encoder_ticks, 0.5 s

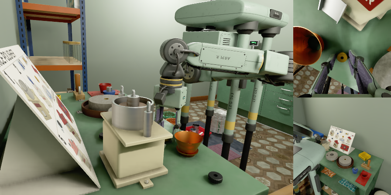R joints -92 98 79 123 77 95 -57, 568 191 875, 0 0 -100, 41 -91 0, 38. Torso joints 607. Base. Camera 965 590 1135, -60 -76 -26, -79 61 5
1002,3164,2946,3452,2925,3125,1401,38,607,0,0,2048

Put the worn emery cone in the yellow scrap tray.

1033,3252,2865,3343,2822,3179,1481,38,608,0,0,2048
